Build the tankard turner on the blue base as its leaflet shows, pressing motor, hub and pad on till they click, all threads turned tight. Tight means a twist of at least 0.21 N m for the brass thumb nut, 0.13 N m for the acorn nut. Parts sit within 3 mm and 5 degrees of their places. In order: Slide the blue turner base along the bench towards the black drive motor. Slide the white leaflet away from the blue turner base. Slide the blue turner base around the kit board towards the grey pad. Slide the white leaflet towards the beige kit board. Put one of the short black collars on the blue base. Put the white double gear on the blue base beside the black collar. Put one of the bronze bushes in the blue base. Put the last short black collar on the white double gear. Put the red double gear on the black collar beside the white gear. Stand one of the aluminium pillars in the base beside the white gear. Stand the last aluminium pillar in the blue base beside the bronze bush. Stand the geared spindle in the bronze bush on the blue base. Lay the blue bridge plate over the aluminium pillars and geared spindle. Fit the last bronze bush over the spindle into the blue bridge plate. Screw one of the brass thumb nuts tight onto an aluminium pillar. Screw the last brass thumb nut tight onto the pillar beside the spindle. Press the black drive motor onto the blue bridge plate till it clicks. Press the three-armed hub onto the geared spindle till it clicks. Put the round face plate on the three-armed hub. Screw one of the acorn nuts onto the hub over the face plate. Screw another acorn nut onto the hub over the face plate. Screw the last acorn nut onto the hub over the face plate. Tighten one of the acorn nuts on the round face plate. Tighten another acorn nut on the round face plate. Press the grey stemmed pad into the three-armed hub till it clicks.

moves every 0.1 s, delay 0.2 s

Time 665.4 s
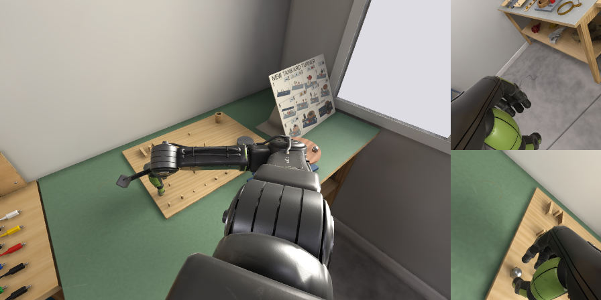C540 R445640366500600500441500580014t515526624i515568625m506543574r490540566l479539559e537592350 L409579120500600500590500543041t515481624i521425625m504425625r487425621l472424609e479582103 E430540

R500505500
R500505500
R500505500
R500506500
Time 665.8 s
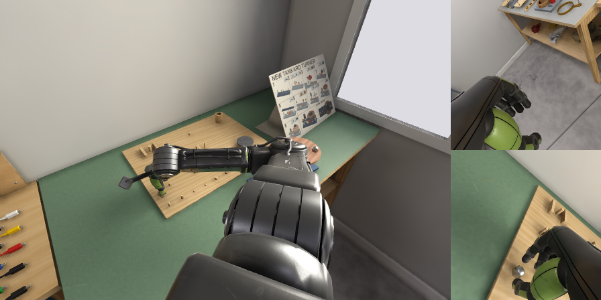C540 R445643366500600499441500580015t515525624i515568625m506543574r490540566l479539559e537593349 L409579120500600500590500543041t515481624i521425625m504425625r487425621l472424609e479582103 E430540

R500506500
R500499500
hold
hold
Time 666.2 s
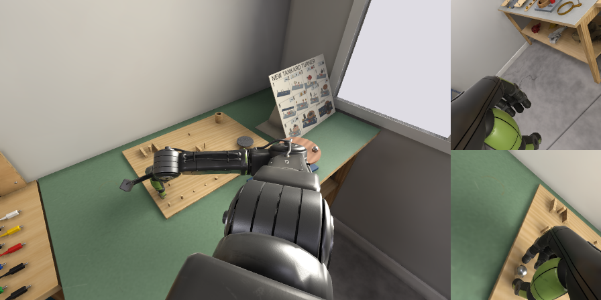C540 R445644366499600500441500580015t515525624i515567625m506543574r490540566l479539559e537594349 L409579120500600500590500543041t515481624i521425625m504425625r487425621l472424609e479582103 E430540

hold
R500500500
hold
Rt500504500i500495500
hold
R500499500i500494500
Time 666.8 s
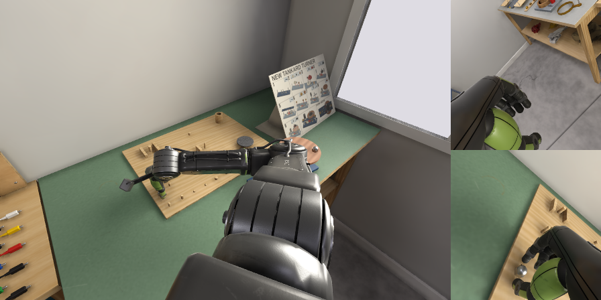C540 R445644366500600500441500580015t515525624i515568625m506543574r490540566l479539559e537594349 L409579120500600500590500543041t515481624i521425625m504425625r487425621l472424609e479582103 E430540

Rt500503501i501494500
Rt500503500i501494500
Rt500504500i501494500
Rt500501500i500498500
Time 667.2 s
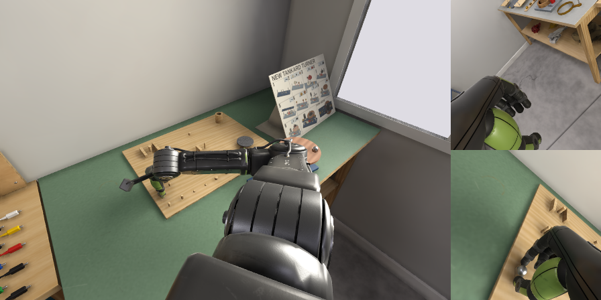C541 R445644366500600499441500580007t515530625i516561626m506543574r490540566l479539559e537594348 L409579120500600500590500543041t515481624i521425625m504425625r487425621l472424609e480582103 E430540

Rt500507498i500493497
Rt501514496i502487495m500500497r500500497l500500498
Rt502519494i503483493
Rm500500497r500500497l501500497
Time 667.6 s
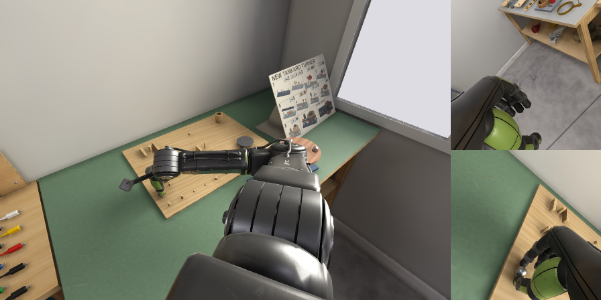C540 R445644366500600499441500580005t515531625i516559626m506543574r490540566l479539559e537594349 L409579120500600500590500543041t515481624i521425625m504425625r487425621l472424609e480582103 E430540

Ri503483493m500500497r500500497l501501497
Rm500500497
Rm500500497r500500497l500500498
Rm500500497r500501497l500500498
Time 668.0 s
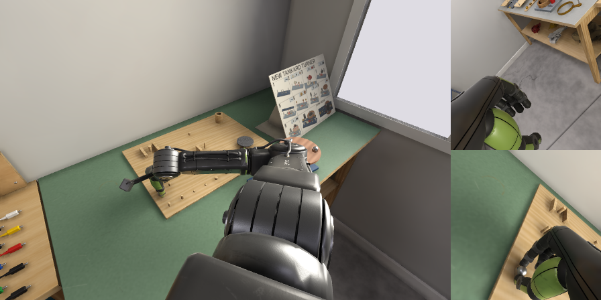C540 R445644366500600499441500580004t515532624i517558625m506544570r490540562l479540556e537594348 L409579120500600500590500543041t515481624i521425625m504425625r487425621l472424609e480582103 E430540

hold
Rm500500497r500501497l500501498
hold
Ri502484494m500500497r500501498l500501498
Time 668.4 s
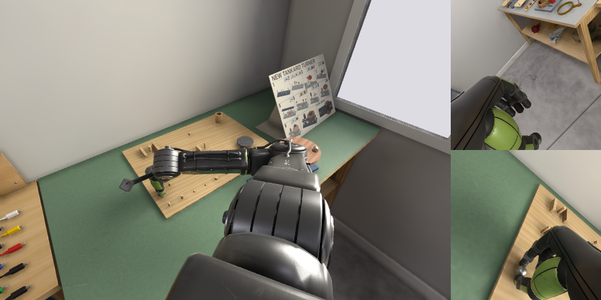C540 R445644366500600499441500580004t515532624i517558625m507544566r490541558l478540553e537594348 L409579120500600500590500543041t515481624i521425625m504425625r487425621l472424609e480582103 E430540

R500499500
R500490500
R502480502t503517494m500501499r500501499l500501499
R516477511500503500500
R531479520500507499500
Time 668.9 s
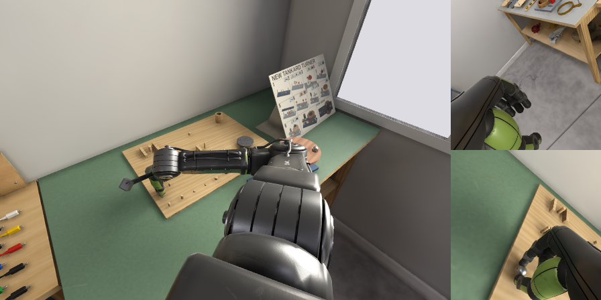C541 R445641366499600499441500580004t515532624i518558625m507544563r490542556l478541551e538592350 L409579120500600500590500543041t515481624i521425625m504425625r487425621l472424609e480582103 E430540

R540482526500509500500e531488491
R545485530500510500500e533506481
R548487532500511499500e530513477
R549487533500511499500e525512477
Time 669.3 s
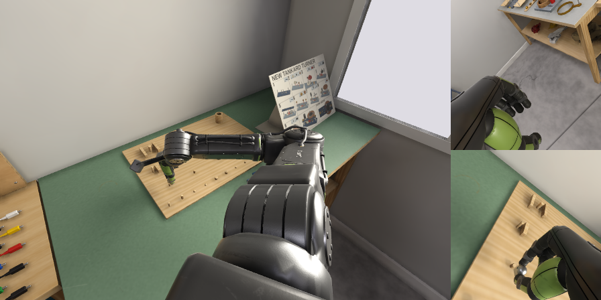C541 R459633375499600500449500586004t515532624i518559626m507545563r490543556l478542551e550587346 L409579120500600500590500543041t515481624i521425625m504425625r487425621l472424609e480582103 E430540

R549487532500511499500e522510478
R550488530500511499500t504516495i501483493e519508480
R551487528501511499500e518507481
R552487525501511499500e516505482
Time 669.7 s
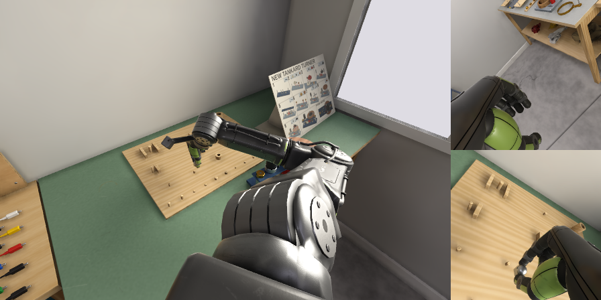C541 R480627389499600499464500593004t515532624i518559626m507545563r490543556l478542551e560591337 L409579120500600500590500543041t515481624i521425625m504425625r487425621l472424609e479582103 E430540

R553487521500512499500e515504483
R554487518500512499500e515502483
R554488515500511500500e513502483
R554487513500511500500e512501484
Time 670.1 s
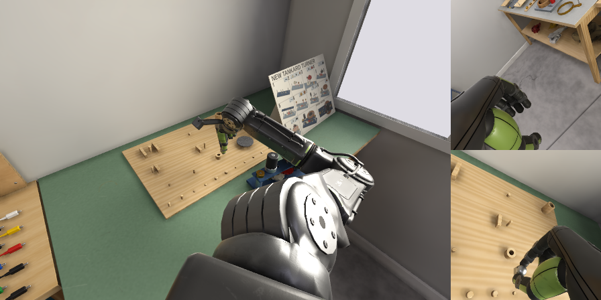C541 R503621399500600500481500598004t517532624i516558625m507545563r490543556l478542551e567593329 L409579120500600500590500543041t515481624i521425625m504425625r487425621l472424609e479582103 E430540

R555487510501511499500e506508485
R556487508501511499500t500517495e503511486
R555487507500511499500
R556487507500511499500
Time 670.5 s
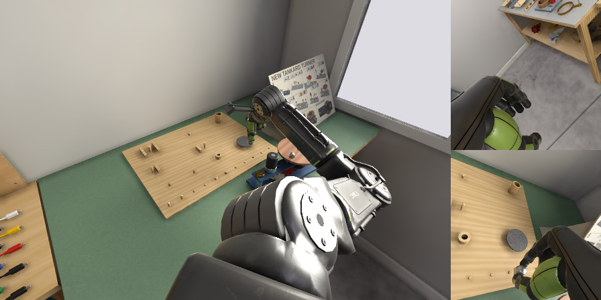C541 R528616404499600500497500600004t518532624i516558625m507545563r490543556l478542551e570596322 L409579120499600500590501543041t515481624i521425625m504425625r487425621l472424609e479582103 E430540

R553488507500510499500
R548489506500509499500e499503498
R532498504500506499500e495508499
R515508502500503500500
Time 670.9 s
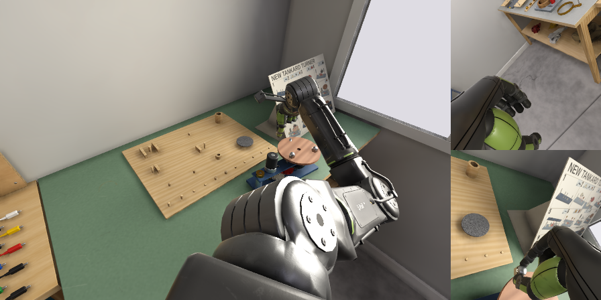C540 R552611408500600500512500599005t516532624i516558625m507545563r490543556l478542551e572596320 L409579120499600500590501543041t515481624i521425625m504425625r487425621l472424609e479582103 E430540

R504508501
R500502500500501499500
R498499500
hold
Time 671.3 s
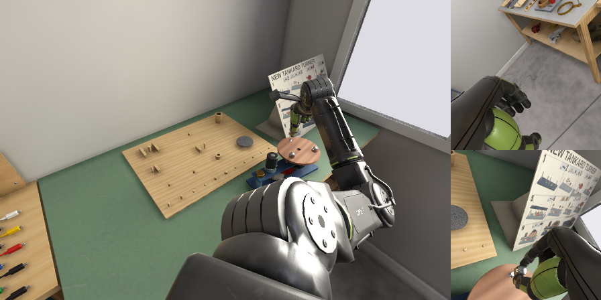C541 R558613408500600500517500599005t516532624i516558625m507545563r490543556l478542551e571598319 L408579120500600500590500543041t515481624i521425625m504425625r487425621l472424609e479582103 E430540

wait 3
R498499500
Rt500517494
R498499500
hold
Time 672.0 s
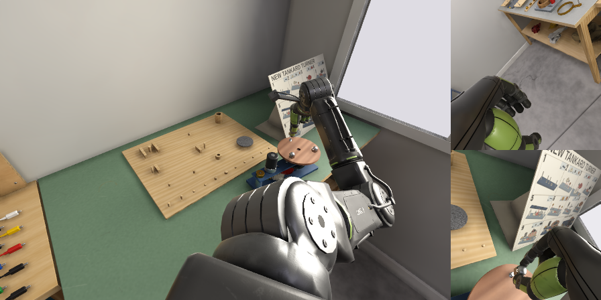C541 R558613408500600500517500599005t516532624i516558625m507545563r490543556l478542551e571598319 L409579120500600500590501543041t515481624i521425625m504425625r487425621l472424609e479582103 E430540

hold
R499500500
R499502500
R500505500
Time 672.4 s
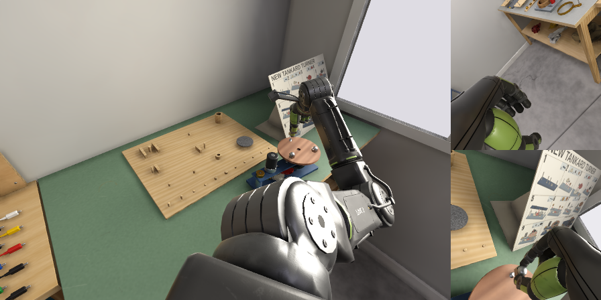C540 R558613408500600500517500599005t515532624i516558625m507545563r490543556l478542551e571598319 L409579120500600500590501543041t515481624i521425625m504425625r487425621l472424609e479582103 E430540

R500506500
R499505500
R499504500
R499504500
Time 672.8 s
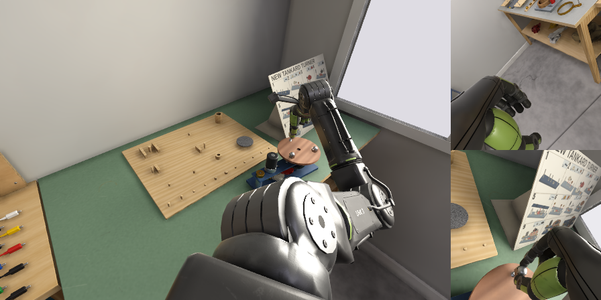C540 R558615408500600499517500599005t515532624i516558625m507545563r490543556l478542551e571599318 L409579120500600500590501543041t515481624i521425625m504425625r487425621l472424609e479582103 E430540

R499505500
R499505500
R500505499
R500504500
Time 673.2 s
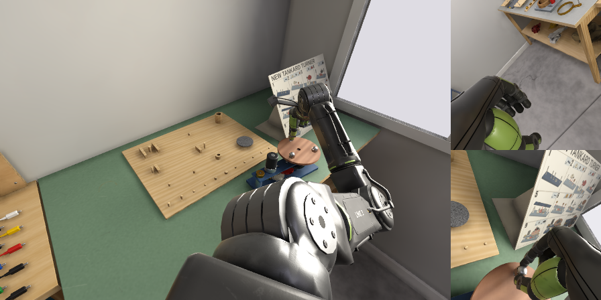C540 R558618408500600500517500599005t515532624i516558625m507545563r490543556l478542551e570600317 L409579120500600500590501543041t515481624i521425625m504425625r487425621l472424609e479582103 E430540

R499499500
hold
hold
hold
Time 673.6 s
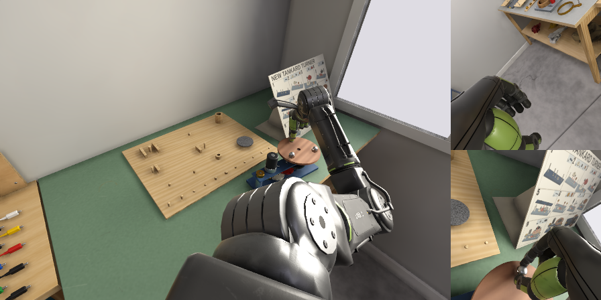C540 R558619408500600500517500599004t515532624i516558625m507545563r490543556l478542551e570600317 L409579120500600500590500543041t515481624i521425625m504425625r487425621l472424609e479582103 E430540

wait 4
R499500500
hold
R499501500
hold
R499502500
hold
R499499500
hold
hold
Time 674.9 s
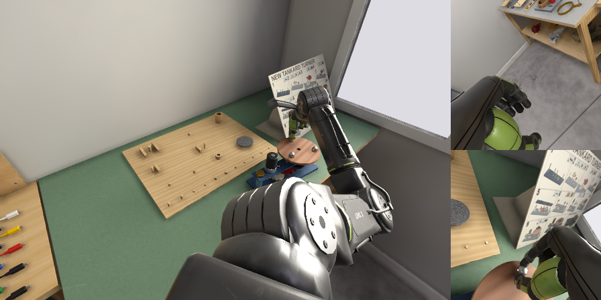C540 R558619408500600500517500599004t515532624i516559625m507545563r490543556l478542551e570600317 L409579120500600500590500543041t515481624i521425625m504425625r487425621l472424609e479582103 E430540

hold
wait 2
R496500498501498500500
R492500496501496500500
R488500493500494500500
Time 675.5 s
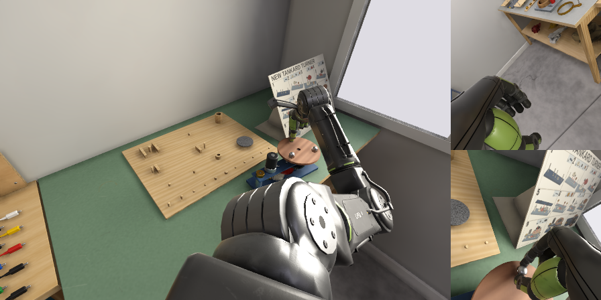C540 R558619408500600500516500599004t515532624i516559625m507545563r490543556l478542551e570600317 L409579120500600500590501543041t515481624i521425625m504425625r487425621l472424609e479582103 E430540

R485500491499493500500
R485501487499492500500t504516495i503483494
R487500484500491500500
R490500481500491500500
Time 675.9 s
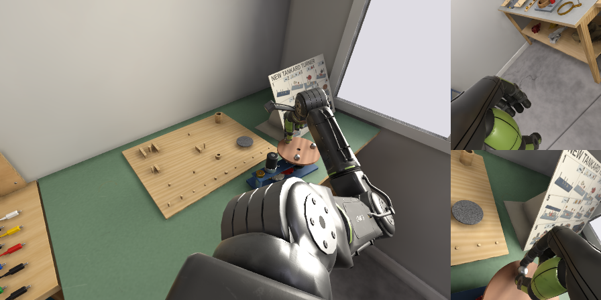C541 R552619404500600500506500600004t514532624i516559625m507545563r490543556l478542551e571602314 L409579120500600500590501543041t515481624i521425625m504425625r487425621l472424609e479582103 E430540

R493500480500491500500
R496500479500491500500
R500500479499491500500
R504500480499492500500
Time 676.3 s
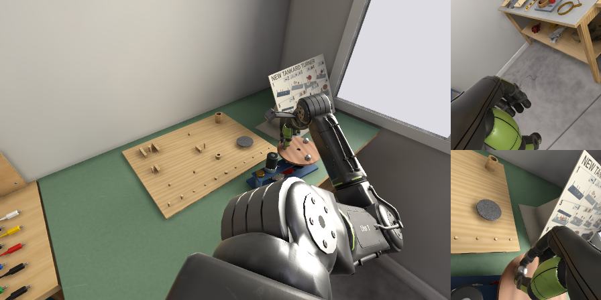C540 R549619396500600501492499600004t515532624i516559626m507545563r490543556l478542551e573604307 L409579120500600500590501543041t515481624i521425625m504425625r487425621l472424609e479582103 E430540

R507500481500493500500
R511500483
R514500486499499500500
R516500488
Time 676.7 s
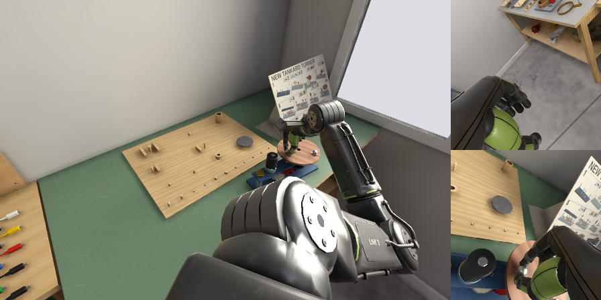C540 R553619387500600501483499598004t515532624i516559626m507545563r490543556l478542551e575605299 L409579120500600500590500543041t515481624i521425625m504425625r487425621l472424609e479582103 E430540

R517500491
R519500495
R520500498
R520500502500500500500
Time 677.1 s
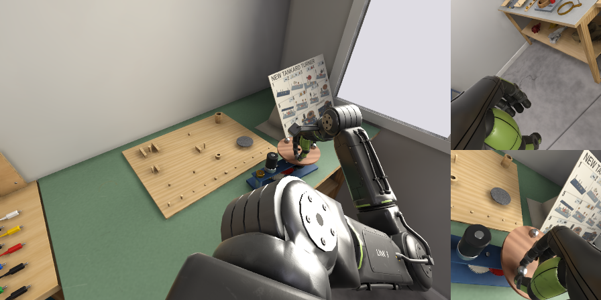C540 R560619383500600500482500598004t515532624i516559626m507545563r490543556l478542551e576604294 L408579120500600500590500543041t515481624i521425625m504425625r487425621l472424609e479582103 E430540

R519500505
R518500509
R517500512e499499510
R515500515e494504516
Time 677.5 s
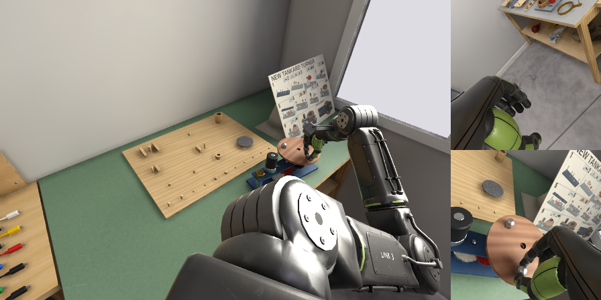C540 R569619385500600500482500598004t515532624i516559626m507545563r490543556l478542551e578602295 L408579120500600500590500543041t515481624i521425625m504425625r487425621l472424609e479582104 E430540

R512500517e495501517
R508500519e498496516
R506500521
R502500521
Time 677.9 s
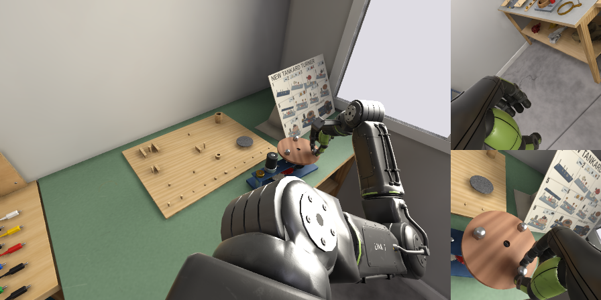C540 R575619392500600500482500598004t515532624i516558625m507545563r490543556l478542551e576602302 L408579120500600500590500543041t515481624i521425625m504425625r487425621l472424609e479582103 E430540

R498500521
R494500521
R491500521
R488500519t504517495
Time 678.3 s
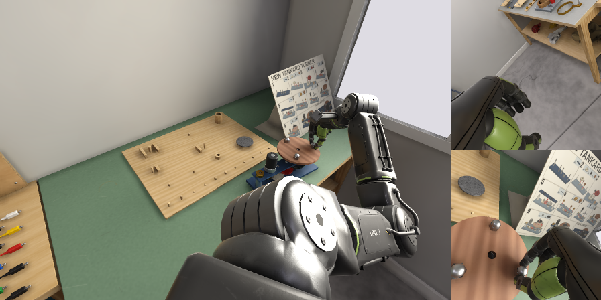C540 R575619401500600500482500598004t515532624i516558625m507545563r490543556l478542551e575599309 L408579120500600500590500543041t515481624i521425625m504425625r487425621l472424609e479582103 E430540

R485500516
R482500513
R480500510
R479500506
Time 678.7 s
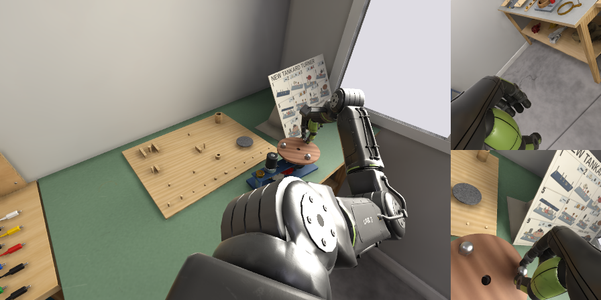C540 R569619408500600500482500598005t515532624i516558625m507545563r490543556l478542551e573598315 L408579120500600500590500543041t515481624i521425625m504425625r487425621l472424609e479582103 E430540

R479500503
R480500499
R481500496
R485500495
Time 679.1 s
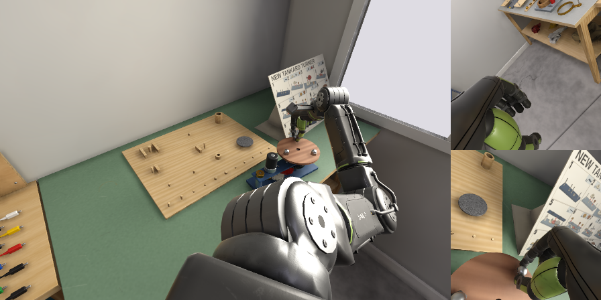C540 R560619409500600500482500598004t515532624i516558626m507545563r490543556l478542551e571599317 L408579120500600500590501543041t515481624i521425625m504425625r487425621l472424609e479582103 E430540

R490500496
R495500497
hold
hold
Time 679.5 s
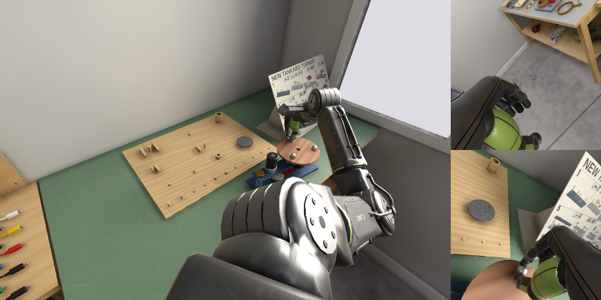C540 R556619407500600500482500598004t515532624i516559626m507545563r490543556l478542551e571600316 L409579120500600500590501543041t515481624i521425625m504425625r487425621l472424609e479582103 E430540

R499500500
hold
R496500498
R492500495
R489500491
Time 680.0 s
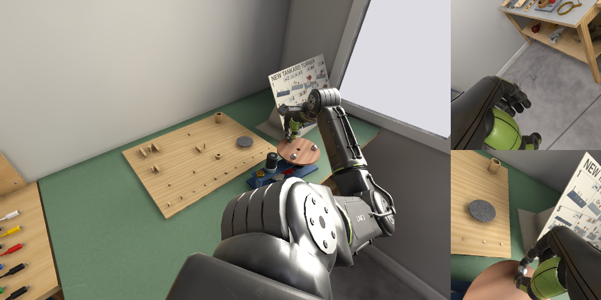C540 R556619407500600500482500598004t515532624i516559626m507545563r490543556l478542551e571601316 L409579120500600500590501543041t515481624i521425625m504425625r487425621l472424609e479582103 E430540

R487500488
R488500485
R490500482
R493500480
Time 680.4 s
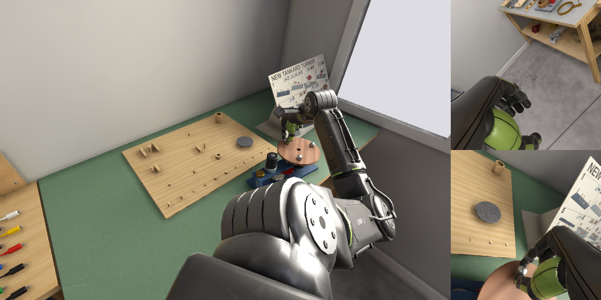C540 R551619403500600500482500598004t515532624i516559626m507545563r490543556l478542551e571603313 L409579120500600500590501543041t515481624i521425625m504425625r487425621l472424609e479582103 E430540

R497500479
R501500479
R504500480
R507501481
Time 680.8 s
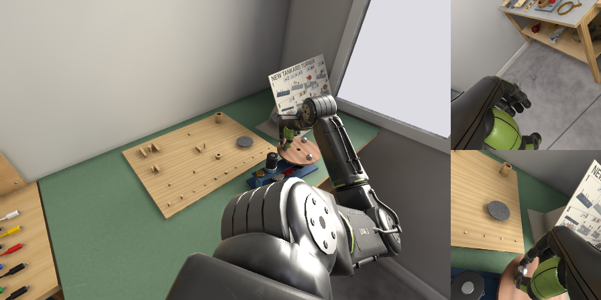C540 R550619394500600501482499598004t516532624i516559626m507545563r490543556l478542551e572606306 L409579120500600500590501543041t515481624i521425625m504425625r487425621l472424609e479582103 E430540

R511500483
R514500486
R516500488
R518500491
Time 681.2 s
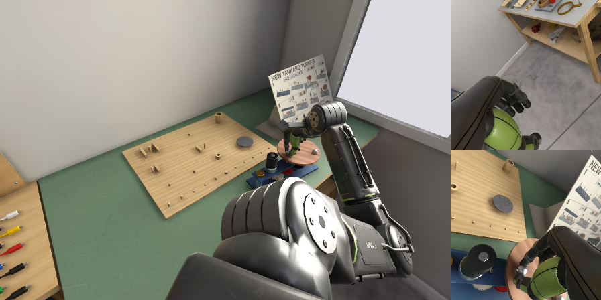C540 R554619386500600501482499598004t516532624i516559626m507545563r490543556l478542551e573607298 L409579120500600500590500543041t515481624i521425625m504425625r487425621l472424609e479582103 E430540

R519500495
R519500499
R520500502
R520500505
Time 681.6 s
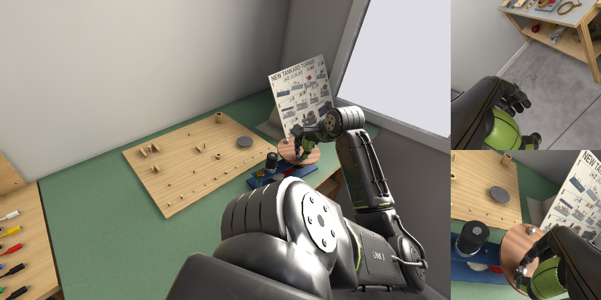C540 R562619383500600501482499598004t516532624i516559626m507545563r490543556l478542551e575606294 L408579120500600500590500543041t515481624i521425625m504425625r487425621l472424609e479582104 E430540

R519500509
R517500513
R515500515
R511500517
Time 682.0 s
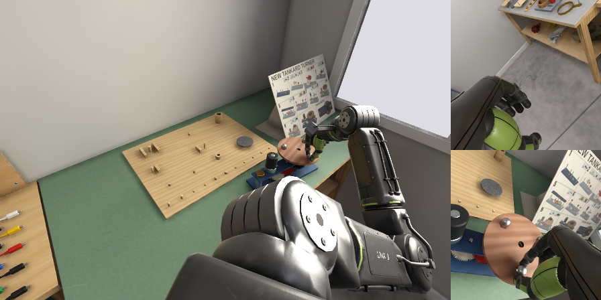C540 R570619386500600500482500598004t516532624i516558626m507545563r490543556l478542551e577603296 L408579120500600500590500543041t515481624i521425625m504425625r487425621l472424609e479582104 E430540

R508500520
R505500521
R501500521
R497500521
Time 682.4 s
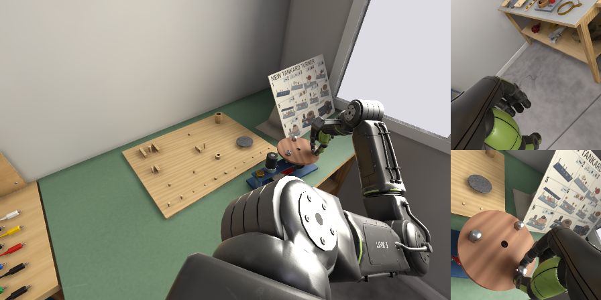C540 R575619393500600500482500598005t516532624i516558626m507545563r490543556l478542551e577600303 L408579120500600500590500543041t515481624i521425625m504425625r487425621l472424609e479582104 E430540

R494500521
R491500520
R487500519
R484500516
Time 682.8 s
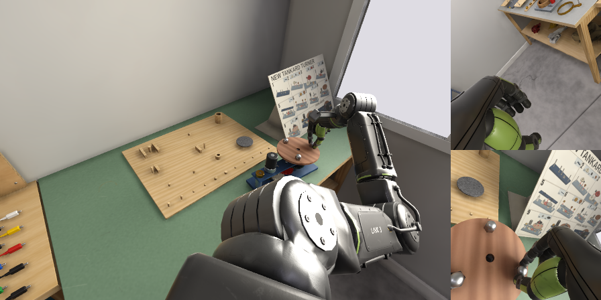C540 R574619402500600500482500598005t516532624i516558626m507545563r490543556l478542551e575598311 L408579120500600500590500543041t515481624i521425625m504425625r487425621l472424609e479582103 E430540

R482500513
R481500509
R479500506
R478500502
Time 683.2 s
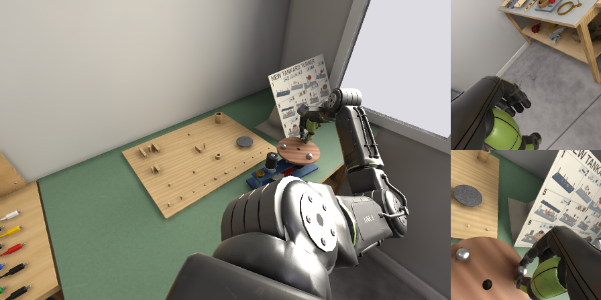C540 R568619408500600500482500598004t515532624i516558626m507545563r490543556l478542551e573597316 L408579120500600500590501543041t515481624i521425625m504425625r487425621l472424609e479582103 E430540

R478500499
R480500496
R482500494
R487500493
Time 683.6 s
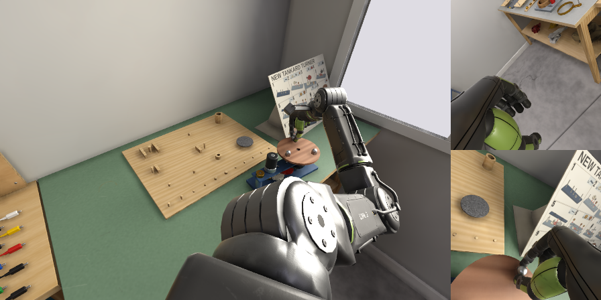C540 R559619409500600500482500598004t515532624i516558626m507545563r490543556l478542551e572599316 L408579120500600500590501543041t515481624i521425625m504425625r487425621l472424609e479582103 E430540

R491500493
R495500496
hold
hold
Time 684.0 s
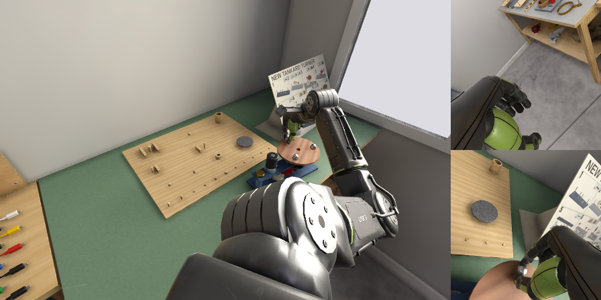C540 R554619406500600501482499598004t516532624i516559626m507545563r490543556l478542551e572600315 L409579120500600500590501543041t515481624i521425625m504425625r487425621l472424609e479582103 E430540

R497500497
R493500494
R491500490
R490500486
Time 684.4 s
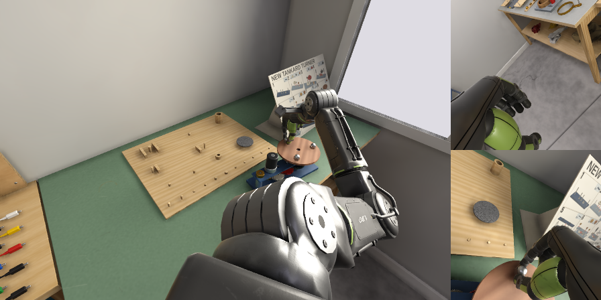C541 R553619405500600500482500598004t516532624i516559626m507545563r490543556l478542551e572601314 L409579120500600500590501543041t515481624i521425625m504425625r487425621l472424609e479582103 E430540

R491500482
R493500480
R497500479
R501500479
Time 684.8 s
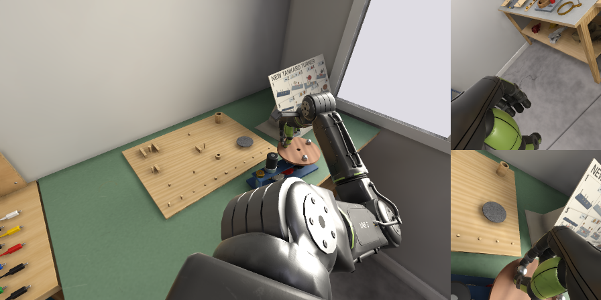C540 R550619399500600501482499598004t516532624i516559626m507545563r490543556l478542551e572603309 L409579120500600500590501543041t515481624i521425625m504425625r487425621l472424609e479582103 E430540

R505500480
R507500482
R511500484
R514500486
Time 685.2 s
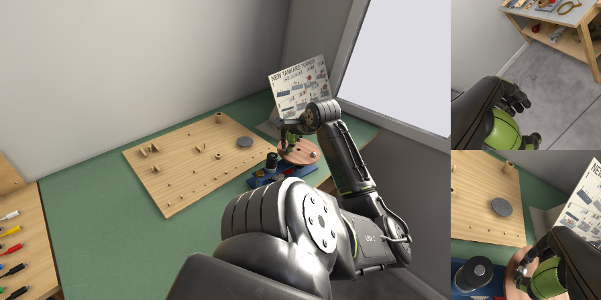C540 R551619390500600501482499598004t516532624i516558626m507545563r490543556l478542551e574605301 L409579120500600500590501543041t515481624i521425625m504425625r487425621l472424609e479582103 E430540

R516500488
R518500491
R519501495
R520500499
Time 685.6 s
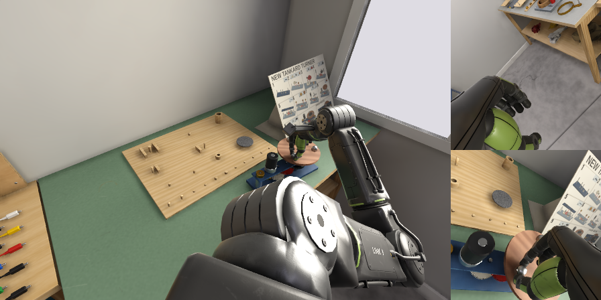C540 R557619384500600501482499598004t516532624i516558626m507545563r490543556l478542551e575605295 L409579120500600500590500543041t515481624i521425625m504425625r487425621l472424609e479582103 E430540

R520500502t501517494
R520500506
R518500510
R517500512
